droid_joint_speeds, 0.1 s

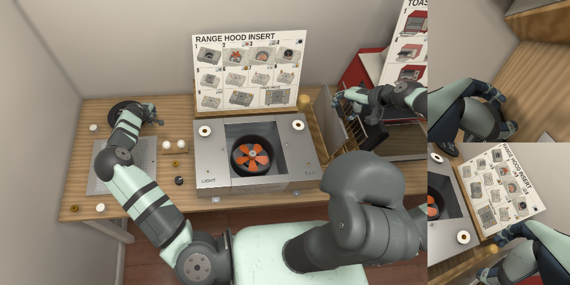R joints 170 54 33 112 52 -26 -57, 457 -279 318, 1 1 -100, 90 43 1, 48, tips 12 9 105, 20 69 106, 5 70 105, -8 34 55. L joints 117 41 28 71 19 -14 -54, 636 374 87, 0 1 -100, -99 12 0, 33, tips 13 -17 104, 20 -62 105, 5 -62 105, -8 -34 56. Torso joints 742. Base. Camera 14 181 975, 48 -5 -87, -9 -100 1

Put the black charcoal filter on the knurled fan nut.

[0.02, 0.02, -0.01, 0.01, 0.01, 0.00, -0.01, 0.40, 0.000, 0.000, 0.000, 0.000, 0.000, 0.000, 0.000, 0.000, 0.000, 0.000, 0.000, 0.000, 0.03, 0.01, -0.01, 0.04, 0.01, 0.02, 0.00, 0.59, 0.000, 0.000, 0.000, 0.000, 0.000, 0.000, 0.000, 0.000, 0.000, 0.000, 0.000, 0.000, 0.000, 0.118, 0.195, -0.03]
